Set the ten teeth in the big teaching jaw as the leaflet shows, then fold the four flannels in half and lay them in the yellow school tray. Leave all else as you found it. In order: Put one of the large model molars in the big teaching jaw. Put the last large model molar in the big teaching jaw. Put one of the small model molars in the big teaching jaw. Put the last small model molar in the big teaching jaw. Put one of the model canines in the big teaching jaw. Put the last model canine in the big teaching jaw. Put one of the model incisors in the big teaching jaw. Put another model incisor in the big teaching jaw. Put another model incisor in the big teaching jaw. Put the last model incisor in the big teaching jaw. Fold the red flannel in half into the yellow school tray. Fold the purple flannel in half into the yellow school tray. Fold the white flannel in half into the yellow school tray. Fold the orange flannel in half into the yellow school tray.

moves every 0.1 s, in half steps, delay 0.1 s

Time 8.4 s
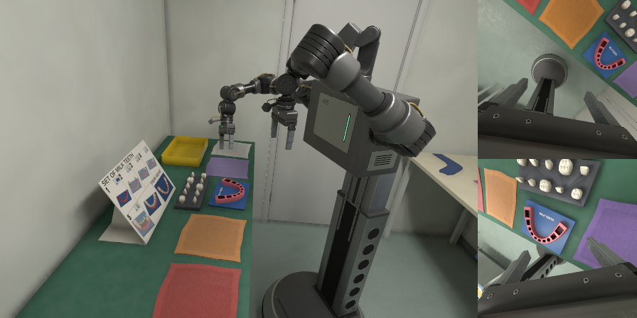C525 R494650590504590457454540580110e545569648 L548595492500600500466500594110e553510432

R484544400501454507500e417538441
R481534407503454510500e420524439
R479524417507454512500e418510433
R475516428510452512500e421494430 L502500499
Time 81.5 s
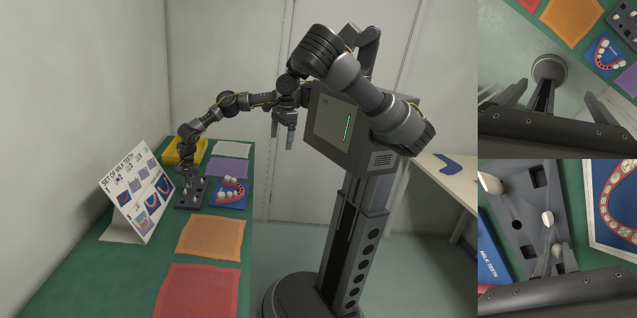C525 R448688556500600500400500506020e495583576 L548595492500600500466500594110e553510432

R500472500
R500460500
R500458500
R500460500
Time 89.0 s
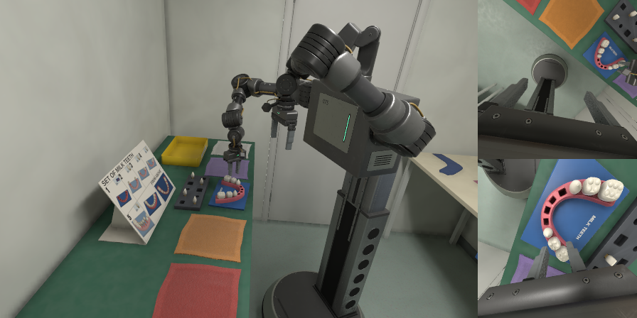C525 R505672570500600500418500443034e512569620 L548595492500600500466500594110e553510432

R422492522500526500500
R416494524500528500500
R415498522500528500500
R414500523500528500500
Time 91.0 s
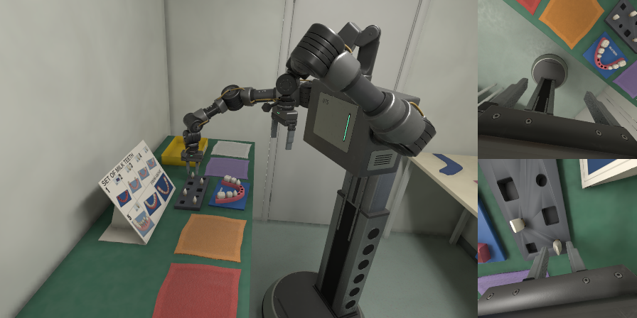C525 R450684585501600500400501506034e500580597 L548595492500600500466500594110e553510432

R500514500
hold
hold
R502500499501500502466
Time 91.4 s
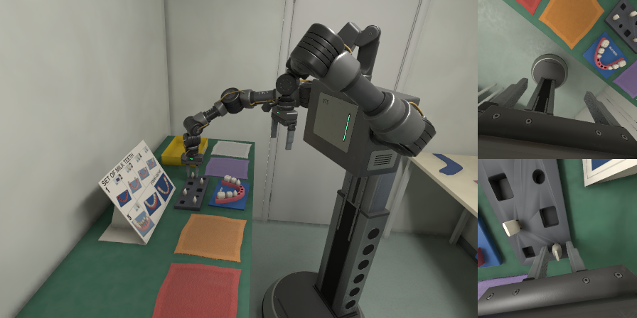C525 R450688585500600500400500506034e500583595 L548595492500600500466500594110e553510432

hold
R500500500
hold
hold
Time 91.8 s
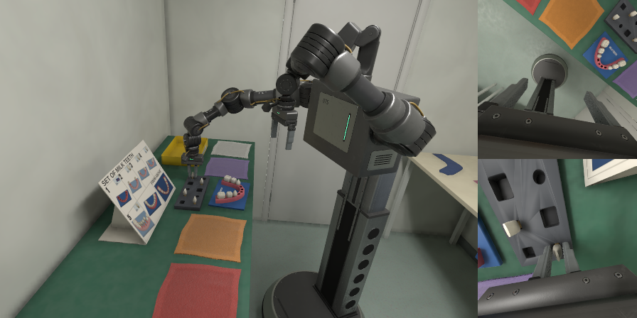C525 R450688585500600500400500506015e500583596 L548595492500600500466500594110e553510432

hold
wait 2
R500484500
R500470500
R500460500
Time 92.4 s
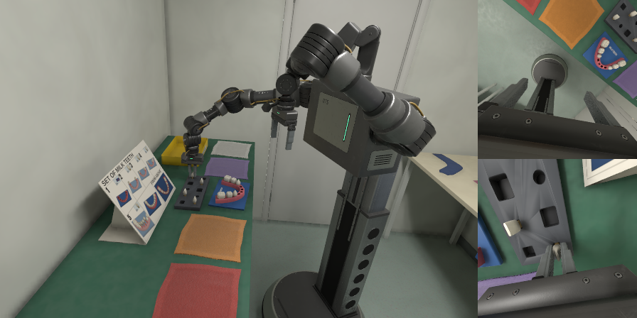C525 R450686585500600500400500506014e501582596 L548595492500600500466500594110e553510432

R503460500
R502460499
R500460500
R500460500e499468511
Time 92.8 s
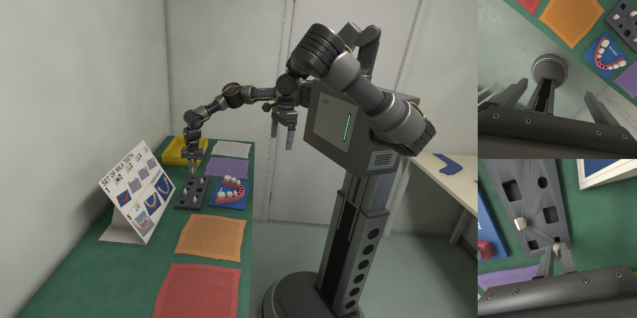C525 R450679585500600500400500506014e501577599 L548595492500600500466500594110e553510432

R502460499
R512466496499496498500
R525474493499494498500
R537482488500490500500
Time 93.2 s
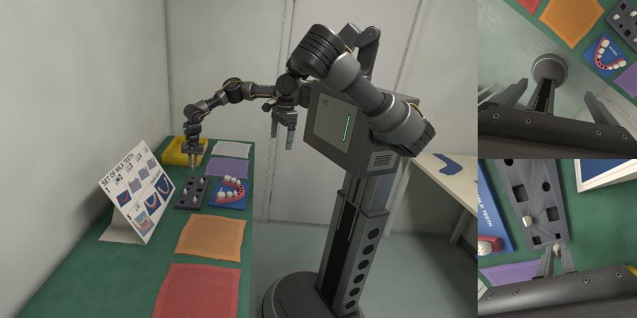C525 R451672585500600500400500505014e501572602 L548595492500600500466500594110e553510432

R546486484500488500500
R555488482500488500500
R562492478500486500500
R570492475500486500500
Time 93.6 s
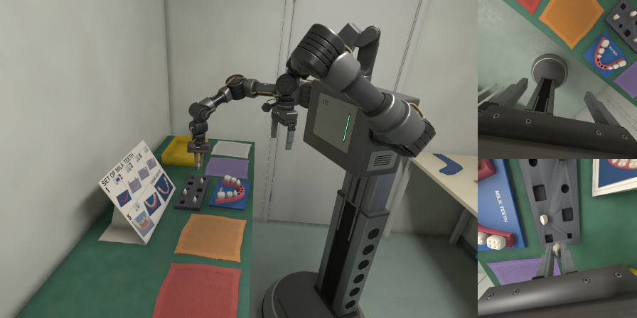C525 R460669582500600500400500498014e504569609 L548595492500600500466500594110e553510432

R574492474499484498500
R578494473499484498500
R581496470499484498500e513492523
R583498469500484500500
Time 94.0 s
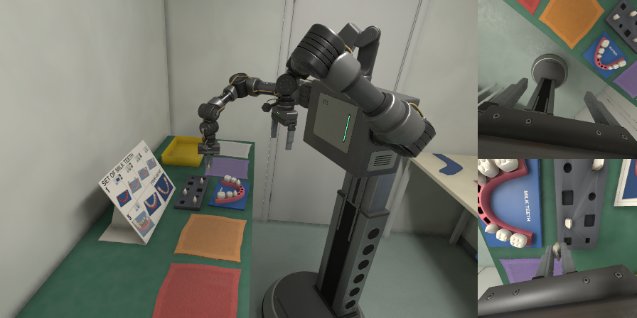C525 R475668577500600500401500487014e508567615 L548595492500600500466500594110e553510432

R584498471500482500500
R585500472500482500500
R584502471499482498500
R581504473500484497500
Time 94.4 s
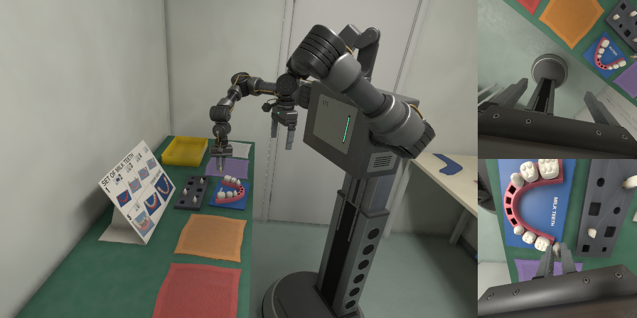C525 R490668571499600500403499476014e511567619 L548595492500600500466500594110e553511432

R578504473500484497500
R572506475500486500500
R568508476500486500500
R561508477500486500500
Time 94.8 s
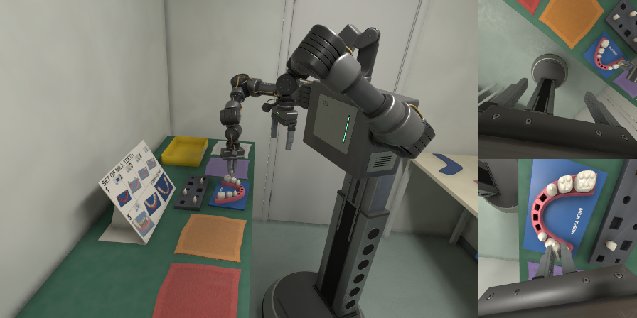C525 R505669566500600500406500466014e511569618 L548595492500600500466500594110e553511432

R553510480499486498500
R543514483499490498500
R534518488500492500500e491512482
R521522494
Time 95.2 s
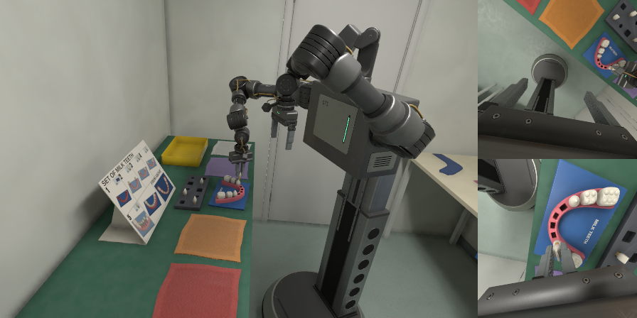C525 R514671563500600500409500459014e509572616 L548595492500600500466500594110e553511432

R509528498
R500534500
R500530500
R500520500
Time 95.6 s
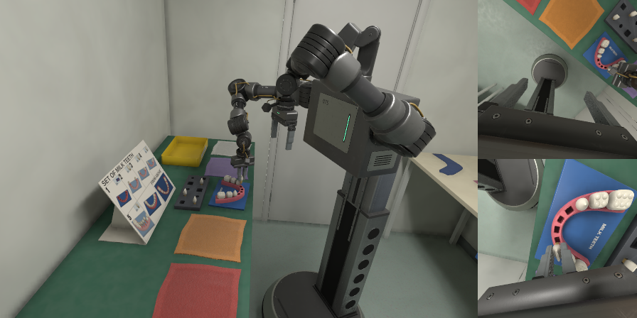C525 R516678562500600500409500458014e508576614 L548595492500600500466500594110e553510432

hold
hold
hold
R500504500
R500510500
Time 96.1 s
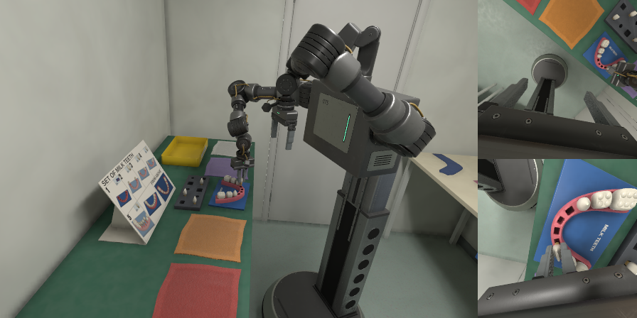C525 R516679562500600500409500458014e508576614 L548595492500600500466500594110e553510432

R501514502
R500514500
R500514500
R500514500
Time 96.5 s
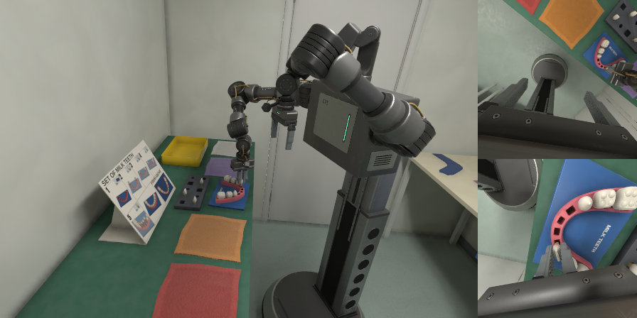C525 R516681562500600500409500458014e508578613 L548595492500600500466500594110e553510432

R500514500
R500514500
R502514499
R500514500
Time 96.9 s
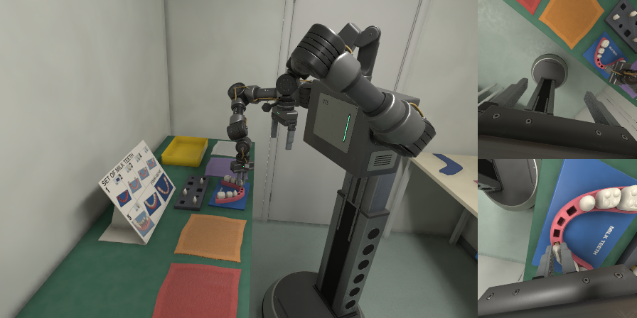C525 R516684562500600500409500458014e508580613 L548595492500600500466500594110e553510432

R500514500
R500512500
R500508500
hold
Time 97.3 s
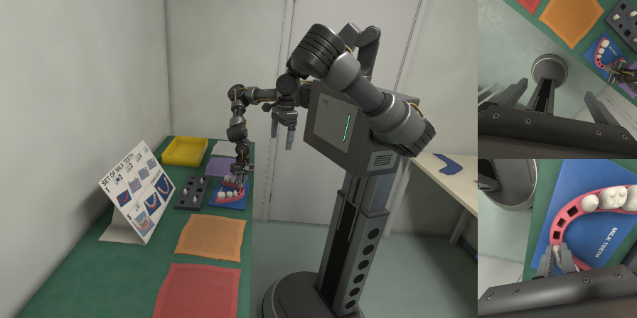C525 R516686562500600500409500458014e509581613 L548595492500600500466500594110e553510432

R500506500
hold
hold
R500506500500500500514
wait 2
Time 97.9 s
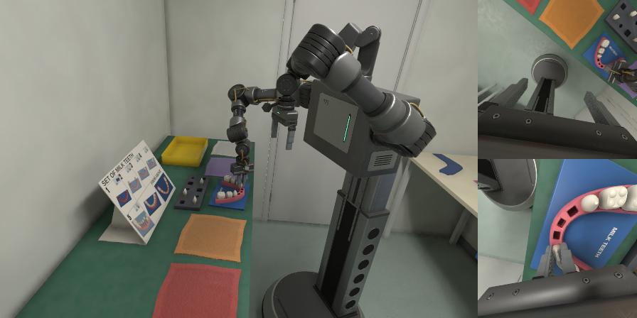C525 R516686562500600500409500458014e508581612 L548595492500600500466500594110e553510432

hold
hold
hold
R503492500
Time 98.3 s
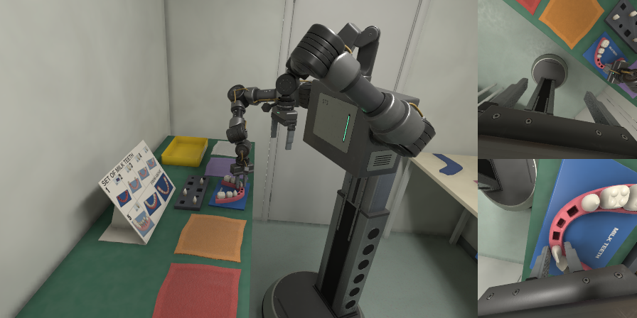C525 R516687562500600500409500458028e508582612 L548595492500600500466500594110e553510432

R502480499
R500468500
R500462500
R500462500e497472503
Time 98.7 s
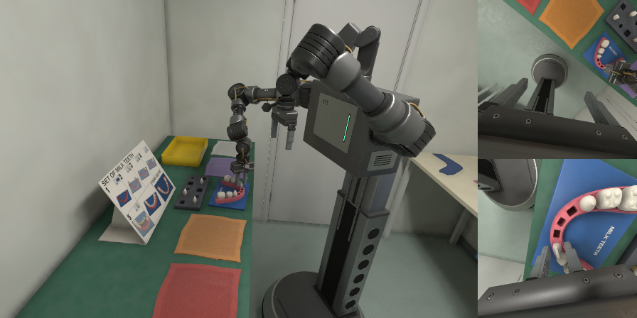C525 R516683562500600500409500458028e508580613 L548595492500600500466500594110e553510432

R500462500
R494464499
R484468503500506500500
R467472504500510500500
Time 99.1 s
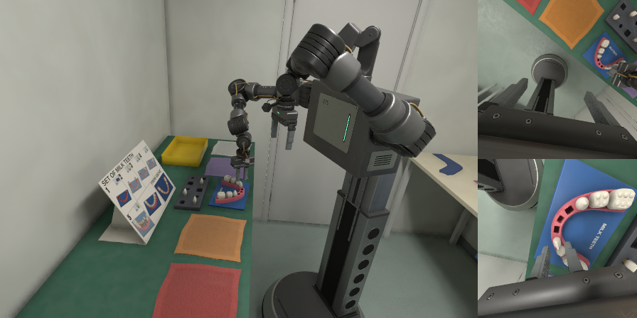C525 R516676562500600500409500458028e508575614 L548595492500600500466500594110e553510432

R457478507500514500500
R447482507500516500500
R439486508500516500500
R432490508500518500503
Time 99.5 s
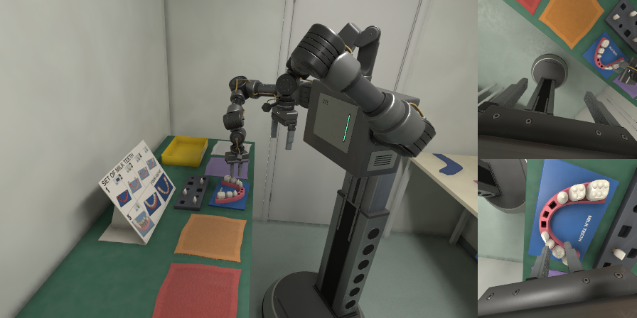C525 R507672564500600500406500467028e509571616 L548595492500600500466500594110e553510432

R426494511500520500500
R422498512500520500500e492486491
R419500511500520500500
R419502508500520500500
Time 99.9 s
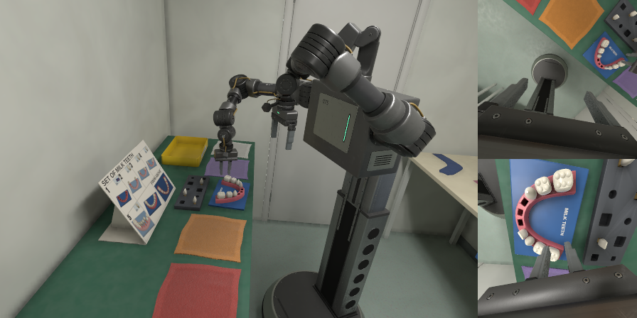C525 R493671566500600500402500479028e509569615 L548595492500600500466500594110e553510432

R421504510500522500500
R424508510500520500504
R429512511501518502500
R435514509501518502500
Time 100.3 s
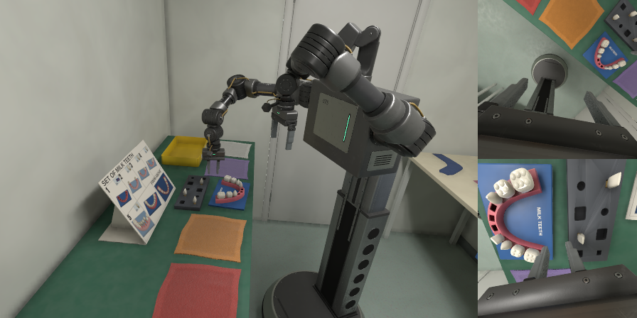C525 R478672568501600500400501492032e506569611 L548595492500600500466500594110e553510432

R439516508501518502500
R448522506500516500500
R458528505500512500500
R473532504500508500500
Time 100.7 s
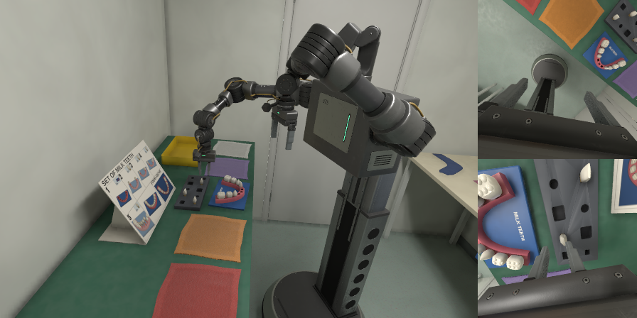C525 R467676569501600500400501503032e503572606 L548595492500600500466500594110e553510432

R487534503
R497534500
R502532499
R500532500
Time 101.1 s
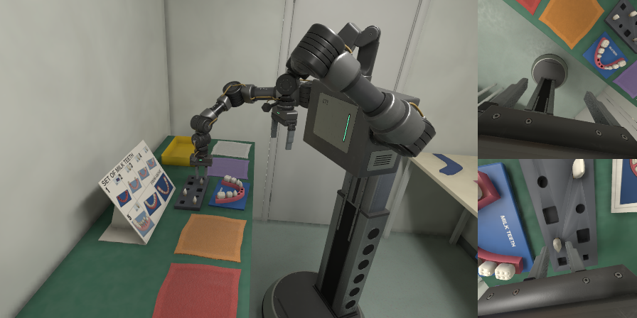C525 R465682569501600500400501506032e502576602 L548595492500600500466500594110e553510432

R500534500
R500528500
hold
hold
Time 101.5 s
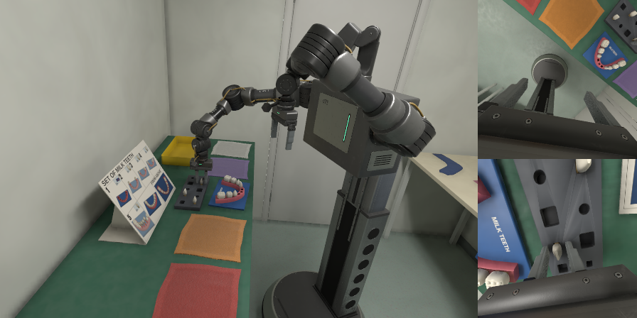C525 R464688569501600500400501506032e502580600 L548595492500600500466500594110e553510432

hold
R501498502500500500468
R500500500
R500500500
hold
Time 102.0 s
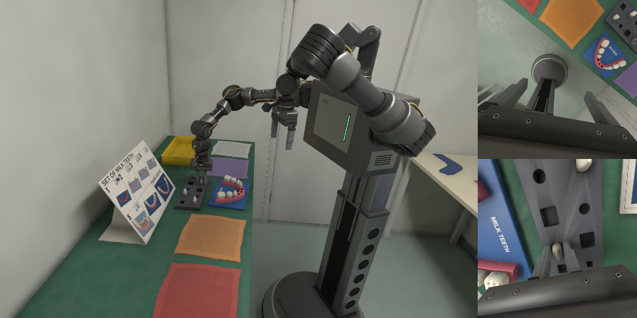C525 R464688569501600500400501506017e502580600 L548595492500600500466500594110e553510432

hold
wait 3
R500486500e501484504
R500470500e498478507
R500460500e503470513
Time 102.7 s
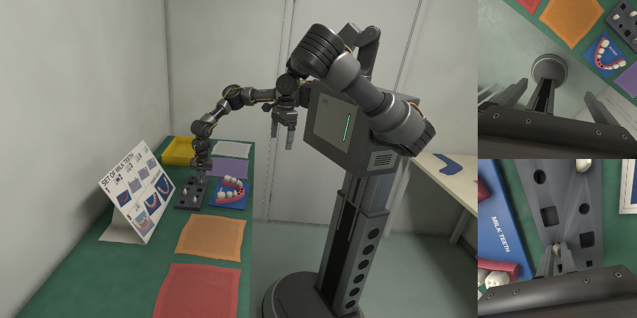C525 R464687569500600500400500505014e502580600 L548595492500600500466500594110e553510432

R503460500e504474515
R503460500e503474513
R500460500
R500460500
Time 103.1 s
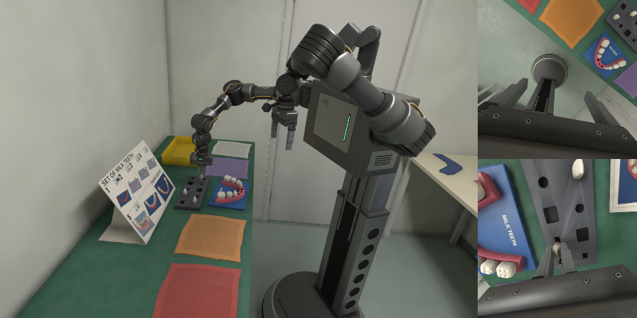C525 R465679570500600500400500506014e502575603 L548595492500600500466500594110e553510432

R502460499
R512466496
R525472493
R540480489500498500500
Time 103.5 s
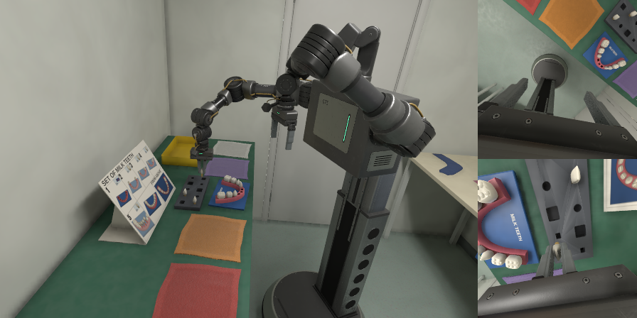C525 R466672569500600500400500506014e502570605 L548595492500600500466500594110e553510432

R550484488500496500500
R560488485500496500500
R569490483500496500500
R575494481500496500500
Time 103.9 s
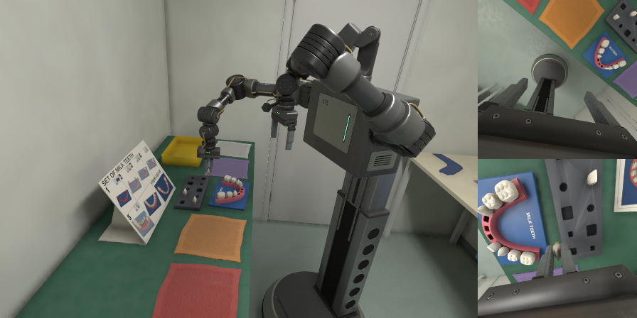C525 R475669567500600500400500503014e505569609 L548595492500600500466500594110e553510432

R579494480500496500500e508498514
R582496477500496500500e506496511
R583498479499496498500e504498505
R583502479499494498500
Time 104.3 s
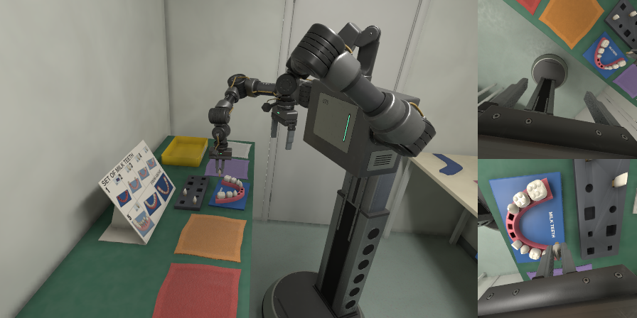C525 R490668563499600500400499501014e507568612 L548595492500600500466500594110e553510432

R580502479
R578506478500496500500
R573506479500496500500
R566508483
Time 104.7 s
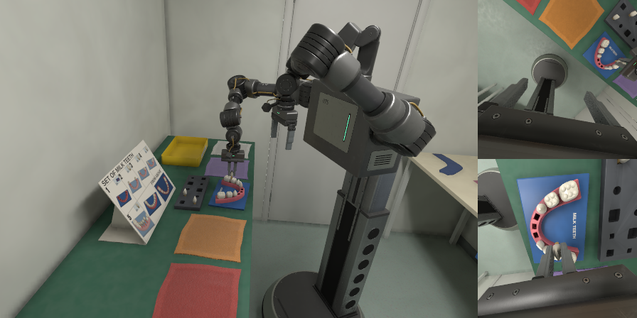C525 R505669559499600500400499498014e507570612 L548595492500600500466500594110e553510432

R558510486500496497500
R547516488
R537520491500496500500
R522526495
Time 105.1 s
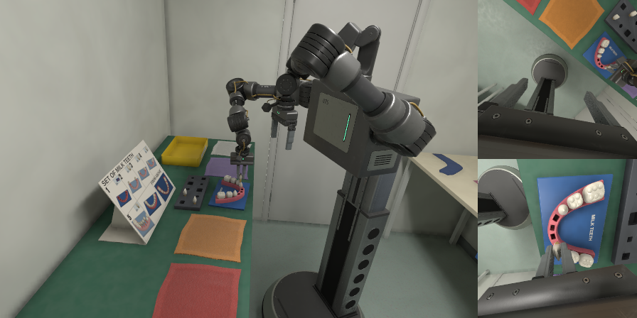C525 R516671556500600500400500496014e505573609 L548595492500600500466500594110e553510432

R509530498
R502532499
R500530500
R500520500
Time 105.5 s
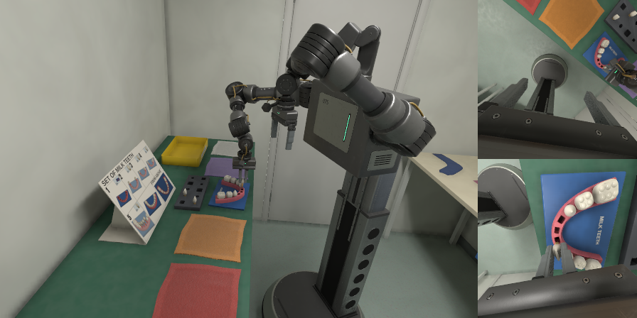C525 R518677556500600500400500495014e505578608 L548595492500600500466500594110e553510432

hold
hold
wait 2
R500504500
R500510500
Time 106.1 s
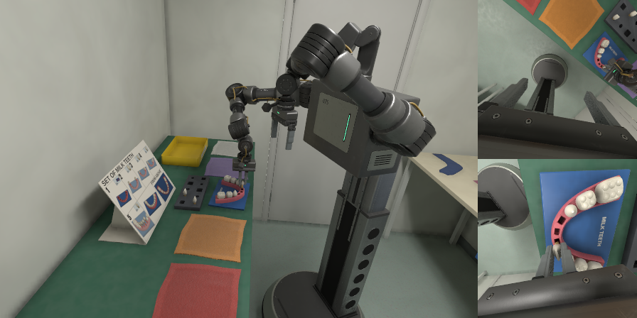C525 R518679556500600500400500495014e505579608 L548595492500600500466500594110e553510432

R500514500
R500514500e498504494
R502514499
R502514499
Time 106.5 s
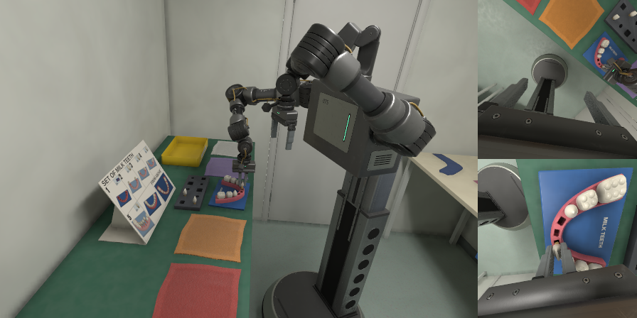C525 R518681556500600500400500495014e505581607 L548595492500600500466500594110e553510432

R502514499
R500514500
R500514500
R500514500
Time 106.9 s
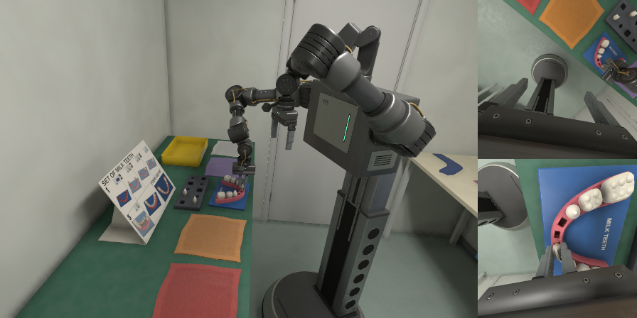C525 R518684556500600500400500495014e505582607 L548595492500600500466500594110e553510432

R500514500
R500512500
R500508500
hold
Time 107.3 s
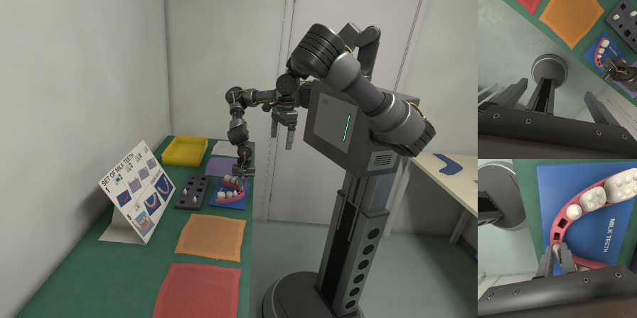C525 R518686556500600500400500495014e506584607 L548595492500600500466500594110e553510432

hold
hold
R500508500500500500514
hold
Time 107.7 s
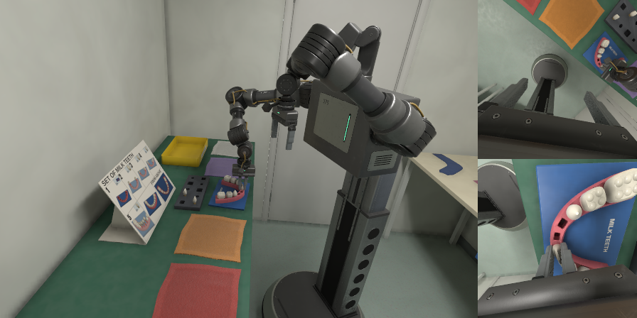C525 R518686556500600500400500495014e506584607 L548595492500600500466500594110e553510432

hold
hold
R497502500
R500486500
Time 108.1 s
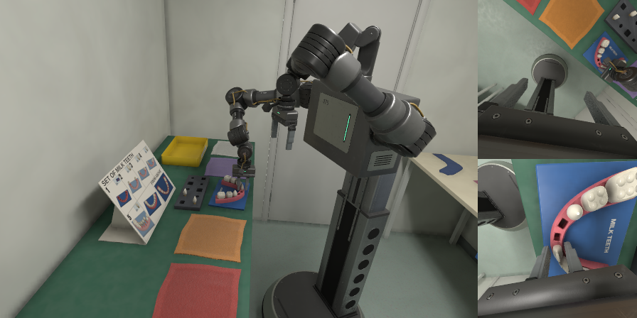C525 R518687556499600500400499495028e506584606 L548595492500600500466500594110e553510432

R502472499
R502464499
R500462500
R498462501
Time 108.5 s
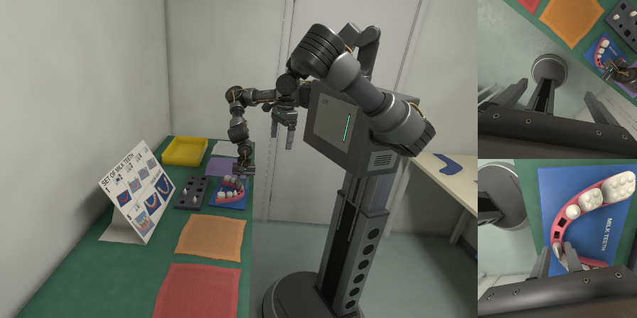C525 R518683556500600500400500495028e505582607 L548595492500600500466500594110e553510432

R499464498
R490468498
R481472495500502500500
R468476492
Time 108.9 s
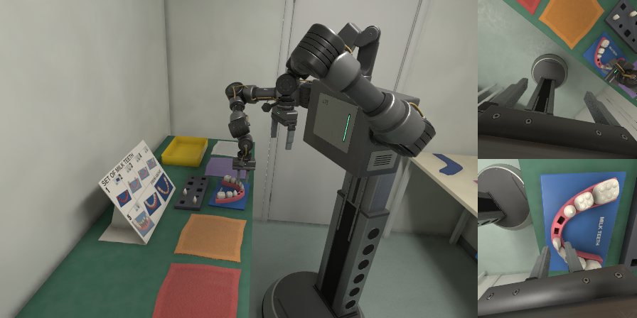C525 R517676556499600500400499495028e505578608 L548595492500600500466500594110e553510432

R458482490
R450486489502502499500e490478490
R444488488e490482488
R437490486500504500500e490482485
